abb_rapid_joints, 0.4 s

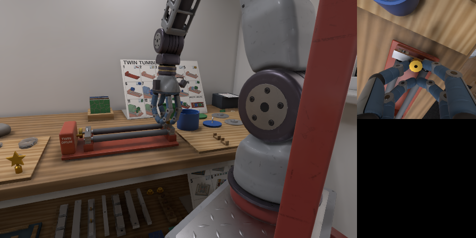R joints 17 15 129 6 38 164, 677 -97 79, -1 7 -100, -100 9 2, 21, tips 18 -19 147, 18 18 147, -18 7 143, -18 -7 143. Torso joints 382. Base. Camera 205 420 290, 60 -75 -28, -78 -63 3
MoveAbsJ [16.5,15.3,128.6,6.0,38.1,164.1], vmax, fine, tool0;
g_MoveTo 21.4;
Set_thumb [18.2,-19.2,146.9];
Set_index [18.4,18.2,147.3];
Set_middle [-18.4,7.3,143.4];
Set_ring [-18.4,-7.4,143.5];
Set_torso [382.1];
Set_base [0.0,0.0,0.0];

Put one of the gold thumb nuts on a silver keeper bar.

MoveAbsJ [16.5,15.4,128.5,4.3,40.2,131.7], vmax, fine, tool0;
g_MoveTo 32.0;
Set_thumb [18.2,-24.9,146.4];
Set_index [18.4,24.2,146.8];
Set_middle [-18.4,16.8,144.9];
Set_ring [-18.4,-16.9,144.9];
